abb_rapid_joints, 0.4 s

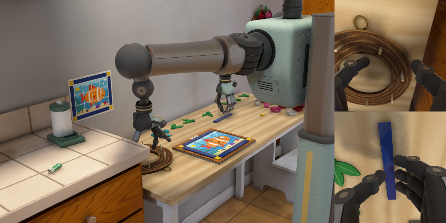R joints 97 37 -124 83 -61 9 -51, 584 -285 768, 1 0 -100, -99 -15 0, 11, tips 0 -15 145, 23 13 147, 0 14 146, -23 14 147. L joints 108 78 -122 125 -75 -5 52, 380 385 821, 1 -2 -100, -12 99 -2, 60, tips 0 39 145, 23 -101 131, 0 -38 147, -23 -102 129. Torso joints 672. Base. Camera -686 1192 1410, 72 -62 -32, -66 -75 -3
T_ROB_R: MoveAbsJ [97.2,36.7,-123.5,83.2,-61.3,8.6,-51.4], vmax, fine, tool0;
T_ROB_R: g_MoveTo 11.5;
T_ROB_R: Set_thumb [0.0,-15.4,144.8];
T_ROB_R: Set_index [23.0,13.2,146.8];
T_ROB_R: Set_middle [0.0,13.8,146.3];
T_ROB_R: Set_ring [-23.0,13.8,146.6];
T_ROB_L: MoveAbsJ [108.3,78.0,-122.0,125.1,-75.1,-4.9,52.0], vmax, fine, tool0;
T_ROB_L: g_MoveTo 60.0;
T_ROB_L: Set_thumb [0.0,39.5,145.3];
T_ROB_L: Set_index [23.0,-100.7,130.9];
T_ROB_L: Set_middle [0.0,-38.2,146.6];
T_ROB_L: Set_ring [-23.0,-102.1,129.2];
Set_torso [672.3];
Set_base [0.0,0.0,0.0];

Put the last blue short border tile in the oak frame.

T_ROB_R: MoveAbsJ [94.2,35.5,-123.4,82.0,-59.0,7.2,-51.0], vmax, fine, tool0;
T_ROB_R: g_MoveTo 11.6;
T_ROB_R: Set_thumb [0.0,-15.5,144.8];
T_ROB_R: Set_index [23.0,13.1,146.9];
T_ROB_R: Set_middle [0.0,13.9,146.3];
T_ROB_R: Set_ring [-23.0,13.7,146.6];
T_ROB_L: g_MoveTo 59.8;
T_ROB_L: Set_thumb [0.0,40.1,145.4];
T_ROB_L: Set_index [23.0,-103.4,128.3];
T_ROB_L: Set_middle [0.0,-37.8,146.6];
T_ROB_L: Set_ring [-23.0,-102.2,129.1];
Set_base [-0.1,-0.1,0.0];
